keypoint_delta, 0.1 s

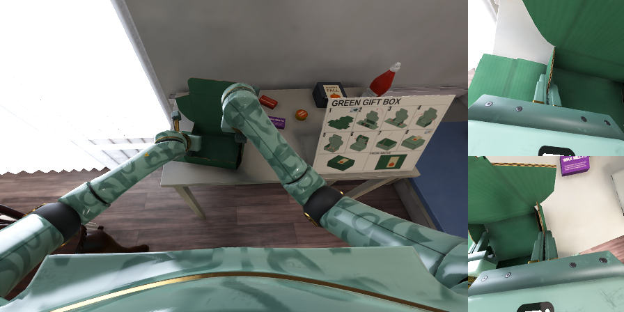R 34 467 346, 10 94 32, 99 -4 -17, 1. L -157 565 405, 9 75 66, 99 1 -15, 2. Base. Camera 584, 0 87 50, 100 0 0

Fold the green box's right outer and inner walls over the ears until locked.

R500501502474501505522500496 L501517497499497503508497502 B500500500
